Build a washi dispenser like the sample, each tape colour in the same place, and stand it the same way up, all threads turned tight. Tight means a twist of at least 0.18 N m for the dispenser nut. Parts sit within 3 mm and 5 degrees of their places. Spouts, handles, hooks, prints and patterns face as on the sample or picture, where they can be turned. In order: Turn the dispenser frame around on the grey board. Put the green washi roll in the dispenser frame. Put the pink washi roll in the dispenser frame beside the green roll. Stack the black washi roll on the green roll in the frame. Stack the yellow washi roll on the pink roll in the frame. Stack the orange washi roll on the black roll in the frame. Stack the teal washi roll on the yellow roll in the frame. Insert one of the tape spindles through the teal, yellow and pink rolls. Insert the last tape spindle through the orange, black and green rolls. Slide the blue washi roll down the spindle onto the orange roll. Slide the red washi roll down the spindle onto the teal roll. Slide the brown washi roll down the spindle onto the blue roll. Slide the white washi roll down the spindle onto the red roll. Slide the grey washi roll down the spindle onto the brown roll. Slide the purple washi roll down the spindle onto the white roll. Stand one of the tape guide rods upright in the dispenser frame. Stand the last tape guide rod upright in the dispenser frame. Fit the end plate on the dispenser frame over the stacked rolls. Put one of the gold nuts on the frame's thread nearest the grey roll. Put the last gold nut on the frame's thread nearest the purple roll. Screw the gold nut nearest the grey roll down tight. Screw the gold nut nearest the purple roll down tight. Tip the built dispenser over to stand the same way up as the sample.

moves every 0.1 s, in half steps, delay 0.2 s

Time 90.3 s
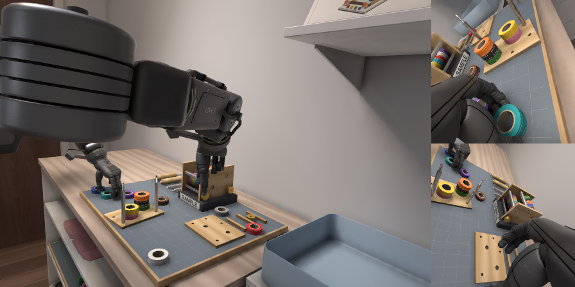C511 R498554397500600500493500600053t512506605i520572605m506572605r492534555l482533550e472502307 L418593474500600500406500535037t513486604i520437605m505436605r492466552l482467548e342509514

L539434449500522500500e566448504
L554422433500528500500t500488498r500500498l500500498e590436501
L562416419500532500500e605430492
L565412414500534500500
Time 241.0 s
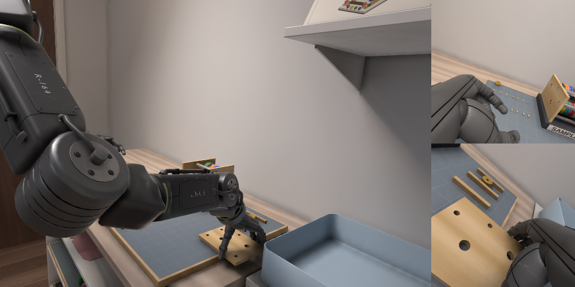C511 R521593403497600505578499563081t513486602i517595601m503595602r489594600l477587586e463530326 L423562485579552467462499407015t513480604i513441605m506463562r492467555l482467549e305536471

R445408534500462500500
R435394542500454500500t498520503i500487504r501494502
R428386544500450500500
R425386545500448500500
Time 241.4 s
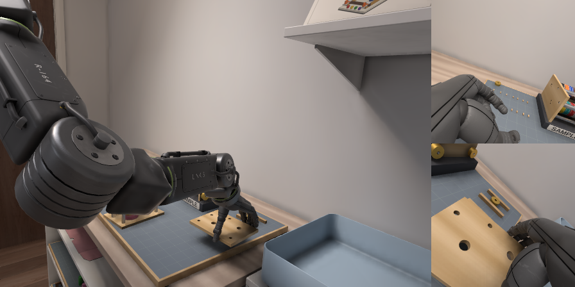C511 R514581408497600504565499576081t513486602i518595601m503595602r489594600l477587586e466524323 L423562485579552467462499407015t513480604i513441605m506463562r492467555l482467549e305536471

R425390545500448503500
R425400545500448503500
R426422548500446503500
R426448548500446500500t498518503i500486504m501492501r500493502
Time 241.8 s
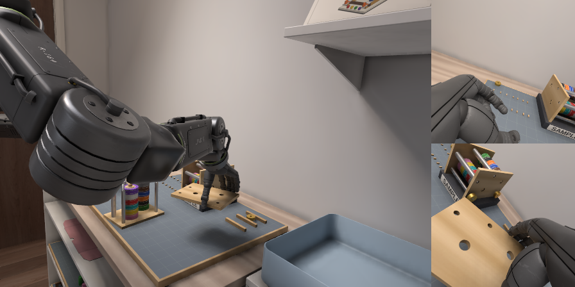C511 R503564415496600503542499591081t513487602i518595601m503595602r490595600l477587586e472517322 L423562485579552467462499407015t513480604i513441605m506463562r492467555l482467549e305536471

R426470548500446500500
R426486548502448501500
R427494546502448501500
R427498546500448503500
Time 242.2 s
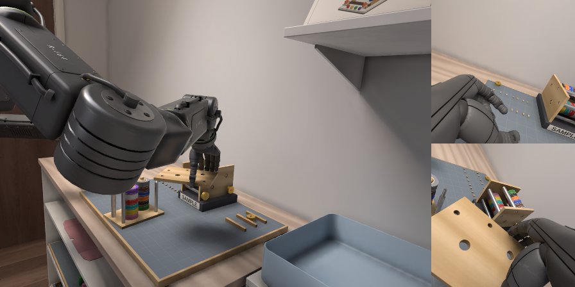C511 R492558423495600501514500599081t513487602i518595601m504595602r490595600l477587586e474517327 L423562485579552467462499407015t513480604i513441605m506463562r492467555l482467549e305536471

R425498545500448500500
R425498545500448500500
R427498546500448500500
R427498546500450500500t497517503m500492502r501493502
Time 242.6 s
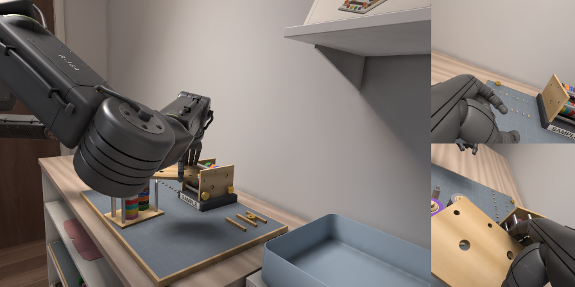C511 R480558430495600499485500599081t513487602i518595601m504595602r490595600l477587586e476522335 L423562485579552467462499407015t513480604i513441605m506463562r492467555l482467549e305536471

R426498548502450501500e515510568
R427498546500450503500e518500570
R427498546499448502500e524488572 L498498499
R428496544500448500500e525482575
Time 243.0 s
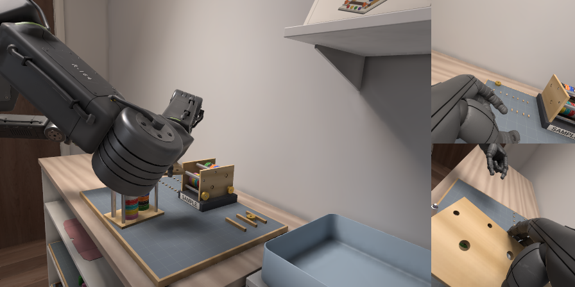C511 R469558438495600498459500591081t512486601i518595601m503594603r490594600l477587586e478524345 L423562485579552467463499407015t513480604i513441605m506463562r492467555l482467549e305536471

R429498543500450500500e524478576
R433502541500454500500e519480573
R447518533500462500500e511486563
R461532523502472501500e502498546
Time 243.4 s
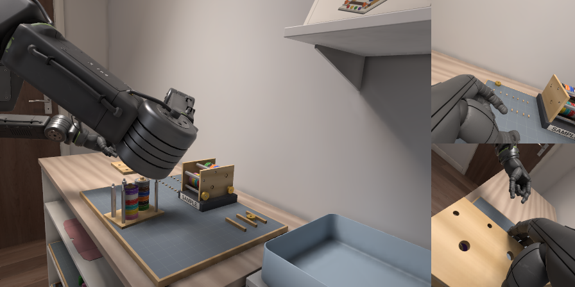C511 R458558445496600496435500576081t512486601i518594601m503594603r490594600l477587586e481521357 L423562485579552467463499407015t513480604i513441605m506463562r492467555l482467549e305536471

R476532512
hold
R496508499500498500500
hold
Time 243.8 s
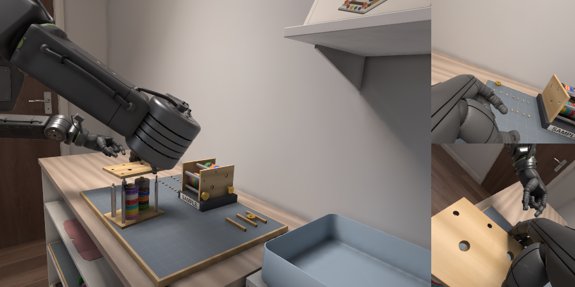C511 R453562448496600496426499568081t512486601i518594601m503594603r490594600l477587586e482521363 L423562485579551467462499407015t513480604i513441605m506463562r492467555l482467549e305536471

Rt499517503i499486504r500494502
hold
hold
R500500497
R501504498
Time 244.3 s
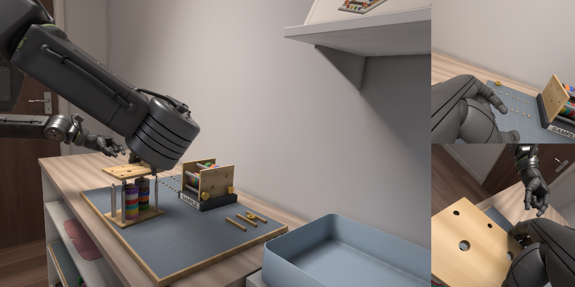C511 R453563448496600496426500567081t512486601i517594601m503594603r490594600l477587586e481521363 L423562485579551467462499407015t513480604i513441605m506463562r492467555l482467549e305536471

R502510497
R502512497
R502510497
R502508497
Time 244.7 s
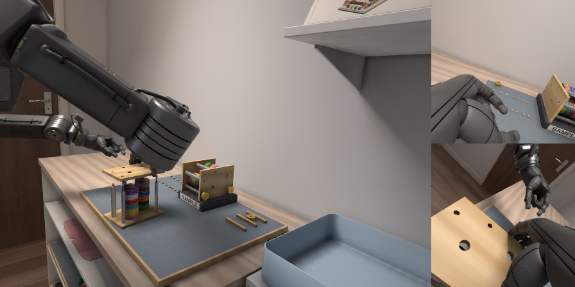C511 R453564448496600496426500567081t513486601i517595601m503594603r490594600l477587586e481521363 L423562485579551467462499407015t513480604i513441605m506463562r492467555l482467549e305536471

R501506498
R501506498t498516503r500493502
R498506499
R498508499
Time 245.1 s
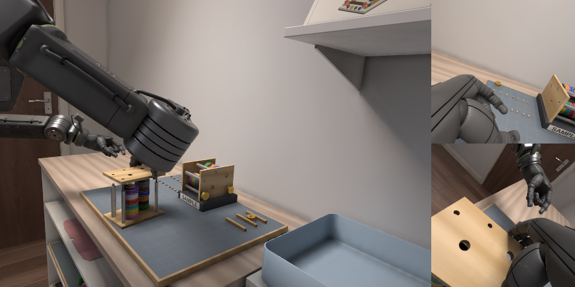C511 R454565448496600496426500567081t513486601i517595601m503594603r490594600l477587586e481522362 L423562485579551467462499407015t513480604i513441605m506463562r492467555l482467549e305536471

R498508499
R498508499
R500506497
hold
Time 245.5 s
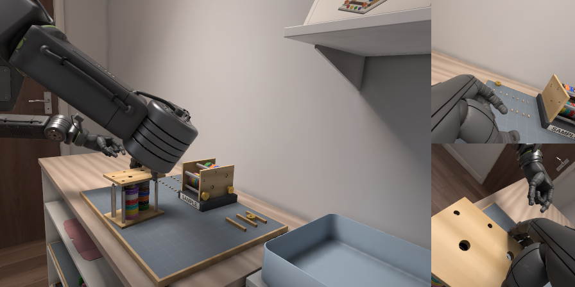C511 R454567448496600496426500568081t513486601i517594601m503594603r489594600l477587586e481522362 L423562485579551467462499407015t513480604i513441605m506463562r492467555l482467549e305536471

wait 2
Rt497516503r501493502
hold
R500500497
hold
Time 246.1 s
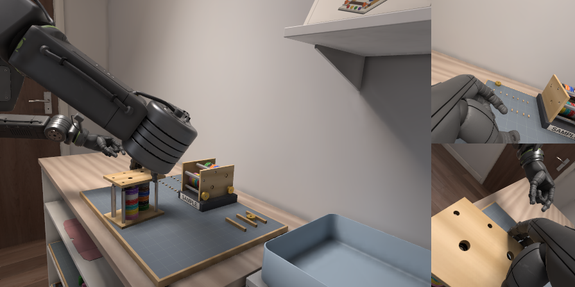C511 R454567448496600496426500567081t512486601i517594601m503594603r490594600l477587586e480523362 L423562485579551467462499407015t513480604i513441605m506463562r492467555l482467549e305536471

hold
R500502497
hold
R500506497
R500508497
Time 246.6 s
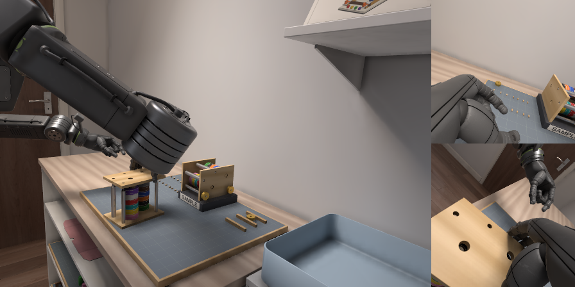C511 R454568448496600496426500567081t512486601i517594601m503594603r490594600l477587586e480523362 L423562485579551467462499407015t513480604i513441605m506463562r492467555l482467549e305536471

R500512497
R500512497
R500514497i500485504m501493501
R500512497
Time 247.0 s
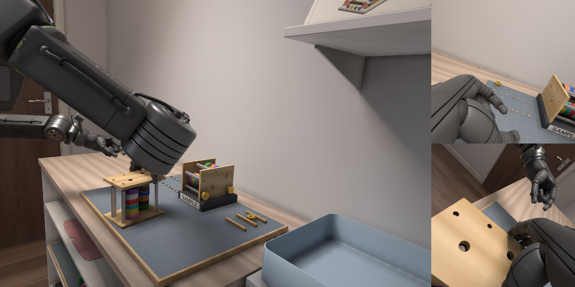C511 R454569448496600496426500567081t512486601i517594601m503594603r490594600l477587586e480523362 L423562485579551467462499407015t513480604i513441605m506463562r492467555l482467549e305536471

R500510497
R500506497
hold
Rt499516504
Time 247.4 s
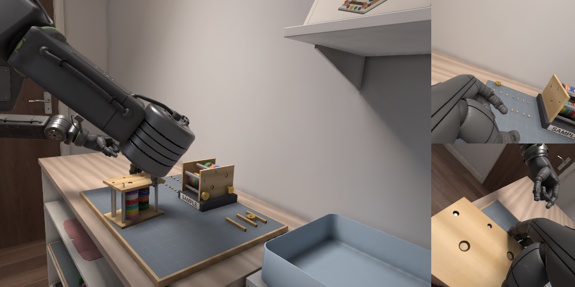C511 R453571448496600496426500567081t512486601i518594601m504594603r490594600l477587586e479524362 L423562485579551467462499407015t513480604i513441605m506463562r492467555l482467549e305536471

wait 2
R502502497t500509503i499493503m500497501r500497501
Rt500501500i500501500m500501500r500501500
Rt500500499i500501499m500501499r500501499l500501499
Rt500499499i500501499m500502499r500502499l500502499
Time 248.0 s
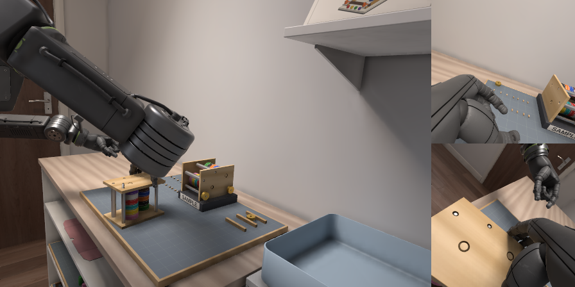C511 R453571448496600496426500567081t512484601i518595601m504594602r490594600l477587586e479524362 L423562485579551467462499407015t513480604i513441605m506463562r492467555l482467549e305536471

R500500497t500498499i500501499m500502499r500502499l500503498
Rt499497498i500502498m500503498r500502498l500503498
Rt500494497i500506496m500505497r500506496l500508494
Rt499495497i500506496l500508494
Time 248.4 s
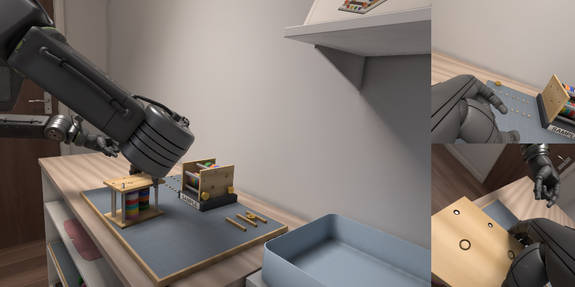C511 R454572448496600496426500567081t512482599i518597599m504597601r490597598l477590584e479524362 L423562485579551467462499407015t513480604i513441605m506463562r492467555l482467549e305536471

Rt499497498i500503498
Rt501499499i500499501
Rl500501499 L498494499
Ri500499501 L500484497
R498492499 L500468497
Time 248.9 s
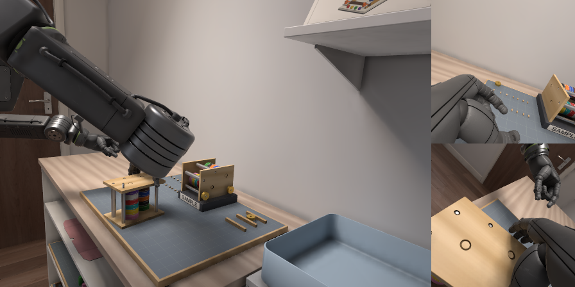C511 R454572448496600496426500567081t512477596i518601596m504601598r490602595l476598578e479524362 L423562485579551467462499407015t513480604i513441605m506463562r492467555l482467549e305536471

R498478499 L500448497
R498460499 L500442497
R498442499 L498446499
R500424497 L498462499
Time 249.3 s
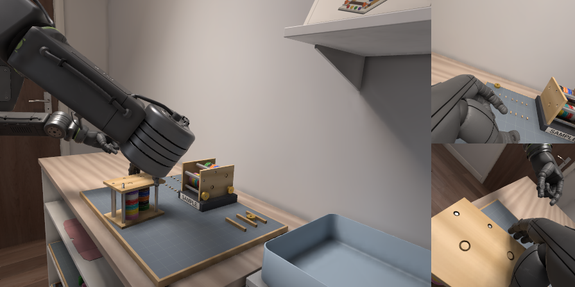C511 R454570448496600496426500567081t513477596i518601597m504601598r490602595l476598578e480523362 L423557485579552467463499407015t513480604i513441605m506463562r492467555l482467549e305534473

R498410499e530452507
R498400499e535438510
R500394497e539426511
R500392497e535426510
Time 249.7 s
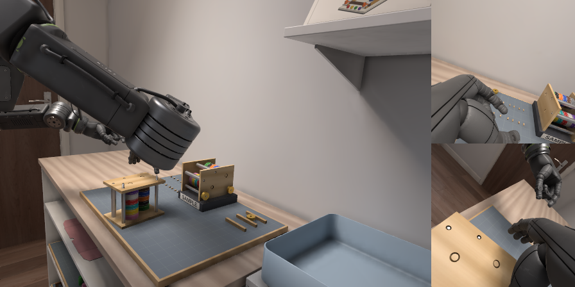C511 R454558448496600496426500567081t513477596i518601597m504601598r490602595l476598578e484517363 L423551485579552467463499407015t513480604i513441605m506463562r492467555l482467549e305533475

R500392497e532424511
R498394499e528422513
R498398499e525420513
R498412499e520428510
